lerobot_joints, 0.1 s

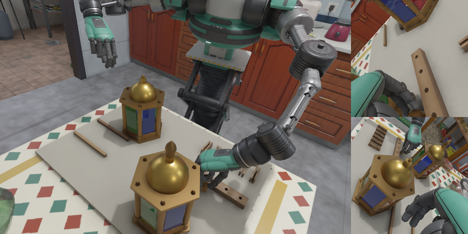R joints 49 71 -30 109 97 -73 -33, 484 -272 220, 5 -1 -100, 49 87 1, 30, tips 15 24 124, 24 69 125, 7 69 125, -10 41 65, -21 39 59. L joints 83 27 -88 42 124 -63 -94, 646 168 46, 17 -2 -98, 2 100 -2, 11, tips 15 -34 124, 24 -60 126, 6 -59 125, -10 -40 60, -22 -41 54. Torso joints 228. Base. Camera 1015 194 515, -75 -28 -60, -41 91 10
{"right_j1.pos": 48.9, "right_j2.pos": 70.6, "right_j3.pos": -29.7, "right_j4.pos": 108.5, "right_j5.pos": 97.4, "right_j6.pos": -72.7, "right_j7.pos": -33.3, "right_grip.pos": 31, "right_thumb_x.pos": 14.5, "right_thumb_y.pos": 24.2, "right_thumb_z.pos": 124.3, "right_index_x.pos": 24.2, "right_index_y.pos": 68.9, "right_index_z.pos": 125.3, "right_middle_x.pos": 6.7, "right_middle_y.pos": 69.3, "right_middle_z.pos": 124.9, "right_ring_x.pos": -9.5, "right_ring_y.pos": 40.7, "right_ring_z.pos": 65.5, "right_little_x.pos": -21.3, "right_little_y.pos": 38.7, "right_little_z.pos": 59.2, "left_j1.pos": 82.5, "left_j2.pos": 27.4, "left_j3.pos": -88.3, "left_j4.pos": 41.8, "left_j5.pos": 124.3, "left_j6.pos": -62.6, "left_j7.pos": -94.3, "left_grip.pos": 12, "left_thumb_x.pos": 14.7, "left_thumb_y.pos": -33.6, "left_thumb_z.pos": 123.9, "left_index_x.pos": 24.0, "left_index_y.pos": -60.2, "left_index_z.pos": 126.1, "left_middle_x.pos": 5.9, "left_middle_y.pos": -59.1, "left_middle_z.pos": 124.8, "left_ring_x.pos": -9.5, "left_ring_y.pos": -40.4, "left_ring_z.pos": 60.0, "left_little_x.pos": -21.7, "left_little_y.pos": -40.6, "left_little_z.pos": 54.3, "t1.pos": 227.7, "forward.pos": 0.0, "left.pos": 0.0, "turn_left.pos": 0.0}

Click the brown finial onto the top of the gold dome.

{"right_j1.pos": 48.8, "right_j2.pos": 70.8, "right_j3.pos": -29.7, "right_j4.pos": 108.7, "right_j5.pos": 97.5, "right_j6.pos": -72.6, "right_j7.pos": -33.3, "right_grip.pos": 31, "right_thumb_x.pos": 14.7, "right_thumb_y.pos": 23.7, "right_thumb_z.pos": 124.3, "right_index_x.pos": 24.2, "right_index_y.pos": 69.0, "right_index_z.pos": 125.2, "right_middle_x.pos": 6.6, "right_middle_y.pos": 69.4, "right_middle_z.pos": 124.9, "right_ring_x.pos": -9.6, "right_ring_y.pos": 40.5, "right_ring_z.pos": 64.7, "right_little_x.pos": -21.0, "right_little_y.pos": 38.7, "right_little_z.pos": 59.0, "left_j1.pos": 85.0, "left_j2.pos": 30.8, "left_j3.pos": -88.1, "left_j4.pos": 48.1, "left_j5.pos": 122.8, "left_j6.pos": -63.1, "left_j7.pos": -89.9, "left_grip.pos": 0, "left_thumb_x.pos": 16.6, "left_thumb_y.pos": -47.3, "left_thumb_z.pos": 119.6, "left_index_x.pos": 22.2, "left_index_y.pos": -51.3, "left_index_z.pos": 123.1, "left_middle_x.pos": 5.7, "left_middle_y.pos": -53.3, "left_middle_z.pos": 121.9, "left_ring_x.pos": -9.6, "left_ring_y.pos": -41.3, "left_ring_z.pos": 58.7, "left_little_x.pos": -21.7, "left_little_y.pos": -41.6, "left_little_z.pos": 52.3, "t1.pos": 227.8, "forward.pos": 0.2, "left.pos": 0.0, "turn_left.pos": 0.0}
